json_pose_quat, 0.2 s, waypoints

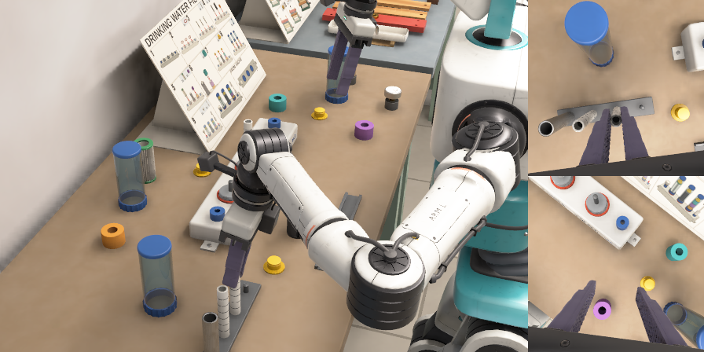R 402 -305 999, 18 11 -98, 51 -86 0, 67. L 411 338 954, 20 0 -98, 1 -100 0, 17. Base. Camera 51 1238 1807, 27 -78 -56, -95 -32 0
{"right": {"position": [0.402, -0.305, 0.999], "rotation": [0.027, -0.959, -0.264, -0.102], "gripper": 0.067}, "left": {"position": [0.411, 0.338, 0.954], "rotation": [0.001, -0.995, -0.007, -0.102], "gripper": 0.017}, "base": [0.000, 0.000, 0.000]}

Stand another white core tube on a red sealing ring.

{"left": {"position": [0.411, 0.336, 0.986], "gripper": 0.000}}
